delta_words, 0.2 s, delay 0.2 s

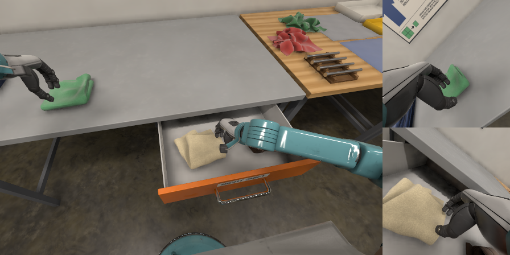R 110 519 311, -14 99 -1, -17 -1 98, 39, tips 14 20 124, 22 73 125, 4 74 126. L -401 320 358, -2 100 7, 19 7 -98, 36, tips 15 -22 124, 21 -72 125, 4 -72 126. Base. Head -12 54. Camera 1243, 0 81 58, 100 0 0

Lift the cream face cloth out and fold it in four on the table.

R right 1 down 17 near 2 tipnear 1 ccw 5 tipleft 2 close 1t500500500i499500500m500500499 L right 0 open 1t500500500i500500500m500500499 E500500
